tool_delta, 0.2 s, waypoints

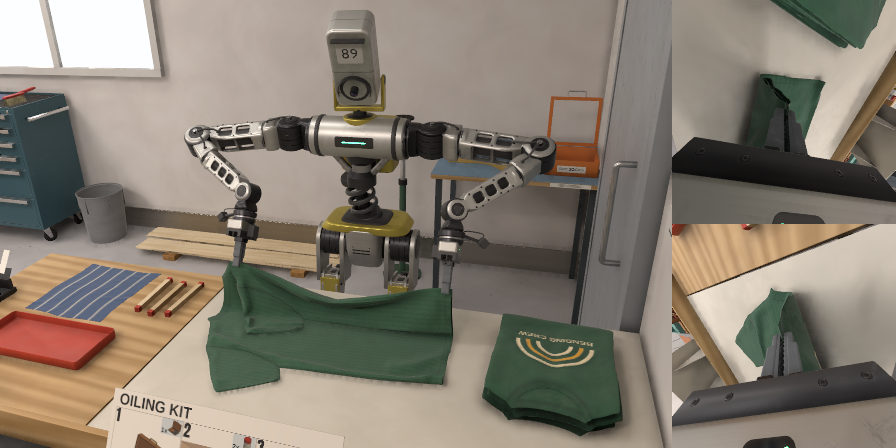R -318 789 1538, -17 85 -49, 28 52 81, 3. L 255 789 1345, -16 86 -49, -27 -52 -81, 4. Base. Camera 1729, -2 40 92, 100 4 0

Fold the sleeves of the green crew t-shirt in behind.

R502542513493500500497 L498458513507500500496 B499500500
